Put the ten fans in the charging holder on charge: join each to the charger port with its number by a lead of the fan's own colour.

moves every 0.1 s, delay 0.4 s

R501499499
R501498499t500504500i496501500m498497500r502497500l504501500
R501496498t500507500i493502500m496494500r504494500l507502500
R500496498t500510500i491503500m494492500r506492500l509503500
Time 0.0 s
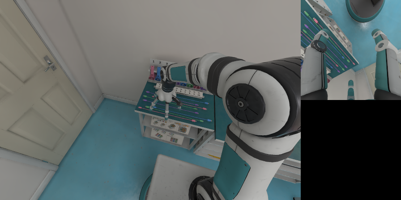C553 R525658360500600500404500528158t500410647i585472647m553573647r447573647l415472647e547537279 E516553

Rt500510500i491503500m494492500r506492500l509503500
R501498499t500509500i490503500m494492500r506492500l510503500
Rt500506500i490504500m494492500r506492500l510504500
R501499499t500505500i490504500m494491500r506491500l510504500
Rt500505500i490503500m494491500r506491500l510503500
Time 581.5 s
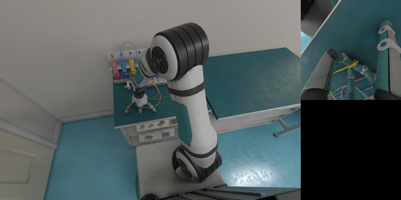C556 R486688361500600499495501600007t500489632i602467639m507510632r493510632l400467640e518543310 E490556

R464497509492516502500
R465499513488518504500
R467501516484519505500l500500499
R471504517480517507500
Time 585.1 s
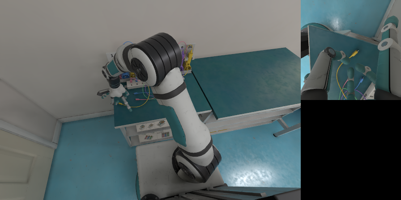C556 R451675368499600497546503589020t500484631i609465633m511516632r489515632l388463630e506549311 E490556

R500506501500498499500
R499514504500495499500
R498522507500492500500i503499497
R498526508500491500500
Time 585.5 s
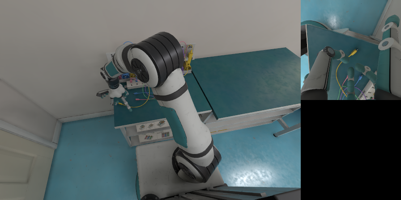C556 R451674367499600500546501589021t500481633i610464632m511515633r489515633l387464629e507548309 E490556

R499522506500494500500
R501515504501497501500
R502507503
R503502503
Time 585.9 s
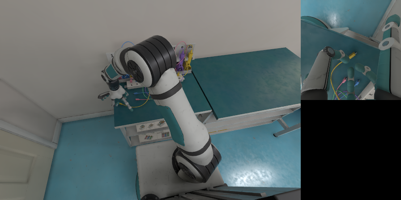C556 R450682370501600499537500593021t500481633i611464631m511515633r489515633l387464629e504552313 E490556

R502499504500500500500
R502498504
R503498504
R503498504
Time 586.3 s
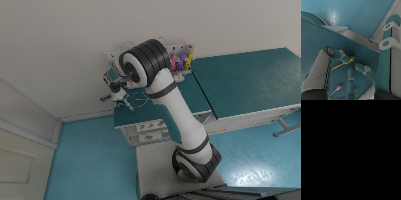C556 R450688372500600500533500594021t500481633i611464631m511515633r489515633l387464629e501556316 E490556

R503499505
R503499505
R503500504
R503501504
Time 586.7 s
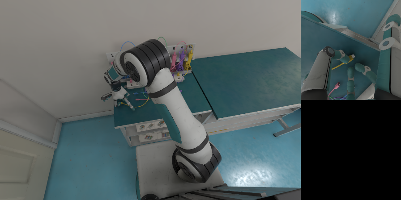C556 R451688374500600500533500594021t500481633i611464631m511515633r489515633l387464629e501557317 E490556

R503501504
R502500502
R501500500
hold
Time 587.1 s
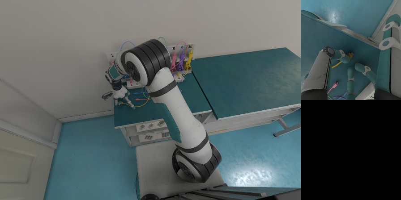C556 R452688376500600500533500594021t500481633i611464631m511515633r489515633l387464629e502557318 E490556

hold
R501499500
R501498500t500500501
hold
R501498499
R501497499
R500497499
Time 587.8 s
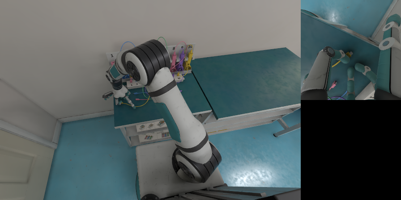C556 R452689378500600500533500594021t500481632i611464631m511515633r489515633l387464629e502558319 E490556

R500497499
R501497499t500500499
hold
hold
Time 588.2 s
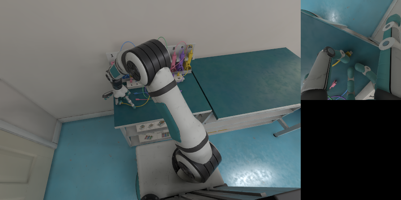C556 R452688377500600500533500594021t500481633i611464631m511515633r489515633l387464629e502558319 E490556

hold
R500495493
R499493486
R498499487500499500500
R500509492500499500500
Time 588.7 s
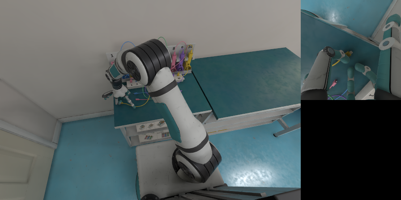C556 R452688377500600500533500594021t500481632i611464631m511515633r489515633l387464629e502558319 E490556

R501512497
R501509499t500501500i501499498m499499500r501498500
R500505499t500505500m497496500r503496500
R501502499r503496500
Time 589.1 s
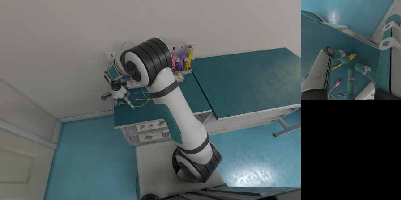C556 R451687374500600500533500595021t500481632i611464631m511515633r489515633l387464629e502556317 E490556

Rt500504500m498496500r503496500
Rt500499500m498496500r499500500
Rt500501500i504499496m500499500r500499500
Rt500503498i503500497m499499498r501498498l503501502
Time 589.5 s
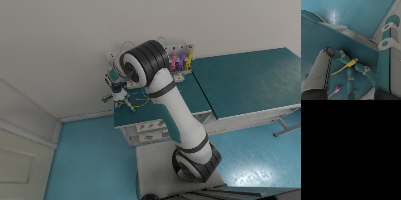C556 R451691373500600500532500595018t500483632i610464632m510514632r490514632l387464629e501558318 E490556

Rt500505497i500501500m499498498r503497498l506502505
Rt500505496i496501503m498497497r503496497l506502505
R501499499t500505497i495501504l506502505
R501495499i496501503l506502505
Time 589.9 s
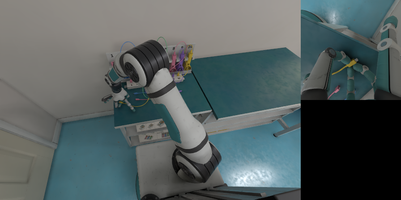C556 R451691373500600500532500595013t500485632i608464633m508511632r491512632l387464629e500558318 E490556

R501489499t500504498l506502505
R501485499i499501501l506502504
R501482499l506502504
R501482499l507502504
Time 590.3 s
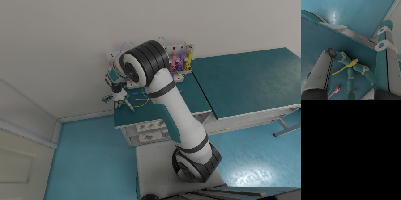C556 R451691373500600500532500595012t500486631i602467638m508512632r492512632l392465633e500558318 E490556

R501489499l507502504
Rl507502504
Rl507502503
hold
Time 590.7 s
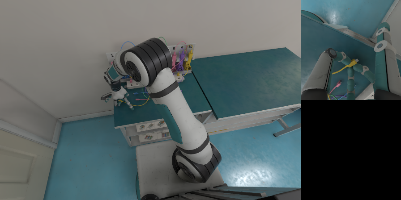C556 R451685373500600500532500595012t500486632i600468640m508512632r492512632l400468639e502555316 E490556

R501498499
hold
hold
hold
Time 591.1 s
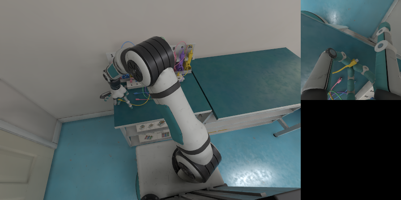C556 R451683373500600500532500595012t500486632i600468640m508512632r492512632l408470643e503554315 E490556

R502485499502493502500t500507495m497494496r504493495l498499500
R502468499505484504500t500510493m495491494r505491493
R503452499508476506500r506491492l500500501
R505445499510470506500t500511492m495491493r506490492
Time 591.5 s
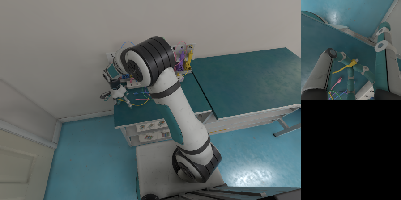C556 R451683373500600500532500595011t500486632i600468640m508512632r492512632l411471644e503554315 E490556

R507449500512465504500
R509459501513462502500
R511471502514461500500
R513479502514462498500
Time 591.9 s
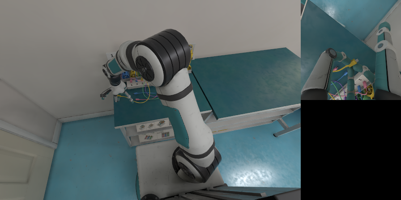C556 R452667373493599508505492600011t500486632i600468640m507511632r492511632l409470645e510546308 E490556

R513484502514462496500
R514487503515462495500
R515488504517462494500
R515488504519464494500
